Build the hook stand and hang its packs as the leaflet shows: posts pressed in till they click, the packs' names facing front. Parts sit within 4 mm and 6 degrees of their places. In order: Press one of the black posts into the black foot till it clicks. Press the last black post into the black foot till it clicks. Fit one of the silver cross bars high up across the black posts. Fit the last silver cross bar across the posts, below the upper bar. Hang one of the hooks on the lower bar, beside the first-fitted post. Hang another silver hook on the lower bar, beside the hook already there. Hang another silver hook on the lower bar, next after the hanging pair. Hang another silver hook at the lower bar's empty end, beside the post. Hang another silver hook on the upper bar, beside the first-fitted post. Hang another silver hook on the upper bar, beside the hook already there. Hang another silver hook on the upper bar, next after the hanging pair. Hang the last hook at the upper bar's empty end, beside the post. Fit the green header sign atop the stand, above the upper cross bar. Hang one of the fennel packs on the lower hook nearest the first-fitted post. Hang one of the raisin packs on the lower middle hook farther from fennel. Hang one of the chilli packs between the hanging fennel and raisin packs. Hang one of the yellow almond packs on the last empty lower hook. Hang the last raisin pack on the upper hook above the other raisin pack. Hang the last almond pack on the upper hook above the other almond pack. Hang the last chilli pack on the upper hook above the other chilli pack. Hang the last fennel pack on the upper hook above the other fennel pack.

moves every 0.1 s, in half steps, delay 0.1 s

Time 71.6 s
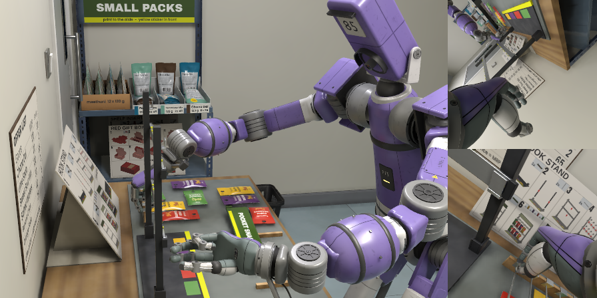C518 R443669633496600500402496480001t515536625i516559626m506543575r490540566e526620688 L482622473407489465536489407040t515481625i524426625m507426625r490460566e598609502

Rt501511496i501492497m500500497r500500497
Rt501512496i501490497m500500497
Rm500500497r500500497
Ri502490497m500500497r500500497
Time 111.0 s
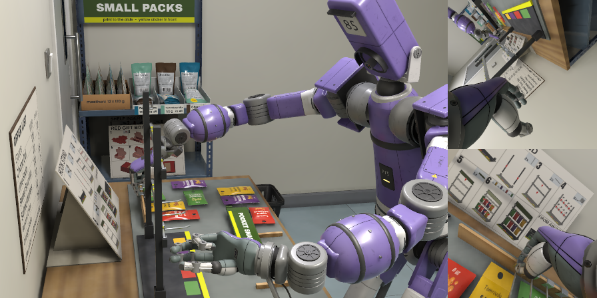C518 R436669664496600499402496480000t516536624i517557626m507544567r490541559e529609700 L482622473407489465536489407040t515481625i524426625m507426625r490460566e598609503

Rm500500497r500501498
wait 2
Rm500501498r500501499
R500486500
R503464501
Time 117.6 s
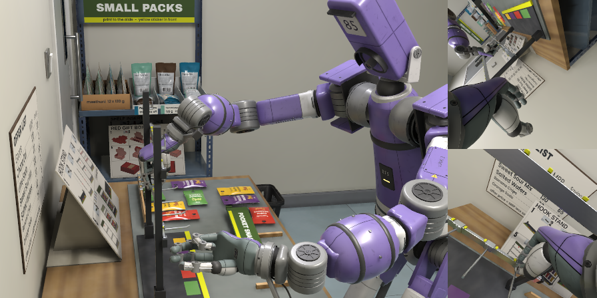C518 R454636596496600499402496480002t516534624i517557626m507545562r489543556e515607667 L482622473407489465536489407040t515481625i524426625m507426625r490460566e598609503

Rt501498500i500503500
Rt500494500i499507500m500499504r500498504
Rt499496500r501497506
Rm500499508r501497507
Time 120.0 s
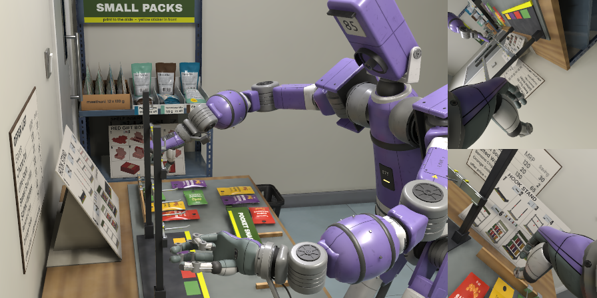C518 R447649654477597504406479473011t516528624i516566626m507543574r490540566e536600711 L482622473407489465536489407040t515481625i524426625m507426625r490460566e598609503

R434538596493510475500
R448544569493508479500
R473560537496506489500
R492552513
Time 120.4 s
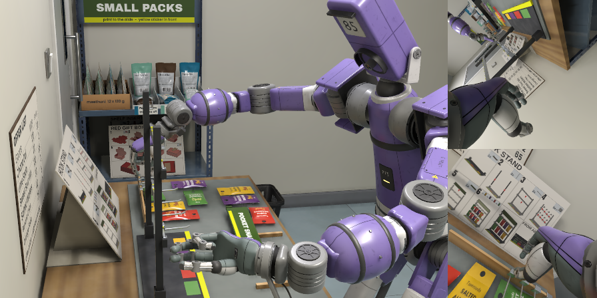C518 R436656672494600499402494479011t516528624i516566626m507543574r490540566e531602706 L482622473407489465536489407040t515481625i524426625m507426625r490460566e598609502

R499528503
R500506500
hold
hold
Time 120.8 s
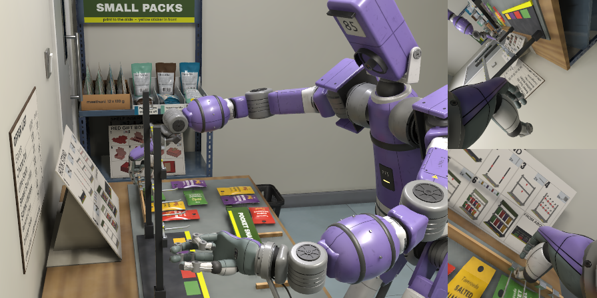C518 R434663674495600499402495480011t516528624i516566626m507543574r490540566e530605704 L482622473407489465536489407040t515481625i524426625m507426625r490460566e598609502

hold
R499516498
R499530498501500497500
R499534498
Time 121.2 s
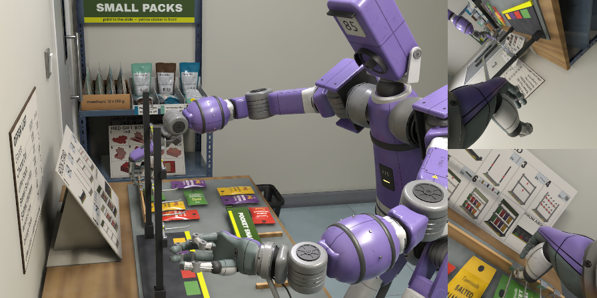C518 R434665674496600499402495480011t516528624i516566626m507543574r490540566e530605703 L482622473407489465536489407040t515481625i524426625m507426625r490460566e598609502

R499524498500500500500
R500514500
hold
hold
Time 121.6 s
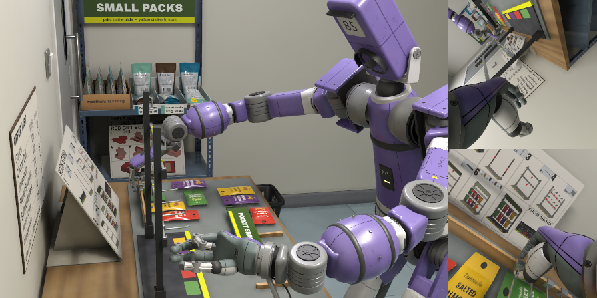C518 R434669674496600499402496480011t516528624i516566626m507543574r490540566e529607702 L482622473407489465536489407040t515481625i524426625m507426625r490460566e598609502

Rt499500500
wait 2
Rt499504500i500494499
hold
R500500500t499504500i500494500
Rt500504500i500496500
Rt500504500i500496500
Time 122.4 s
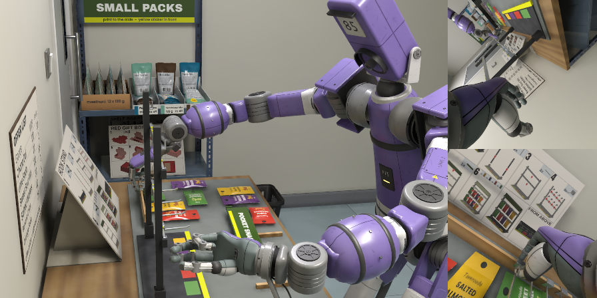C518 R434670674496600499402496480005t515532624i516560625m507543574r490540566e529607702 L482622473407489465536489407040t515481625i524426625m507426625r490460566e598609502

Rt500504500i500495500
Rt500504500i500499500
Rt500502499i500497499
R500502500t501506498i501493497m500500498r500500498
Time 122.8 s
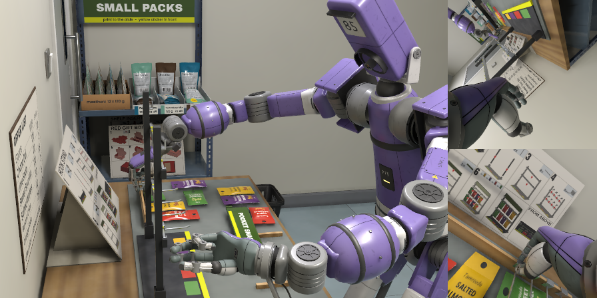C518 R434669674496600499402496480001t515535625i516558626m507543574r490540566e529607702 L482622473407489465536489407040t515481625i524426625m507426625r490460566e598609502

Rt501510496i502488495m500500497r500500497
Ri502489496m500500497
Rt501511497m500500497r500500497
Rm500500497r500500497
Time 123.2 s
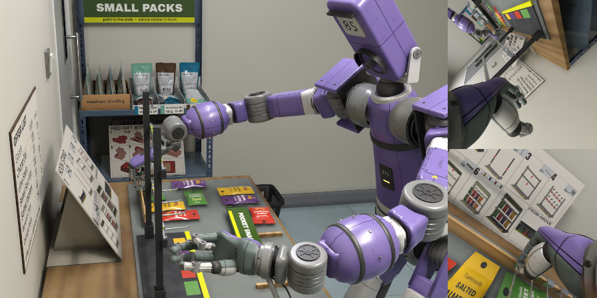C518 R434670674496600499402496480000t515536624i516557625m507543571r490540563e529607702 L482622473407489465536489407040t515481625i524426625m507426625r490460566e598609502

Rm500500497
Ri502489496m500500497r500500497
hold
Rm500500497r500501497
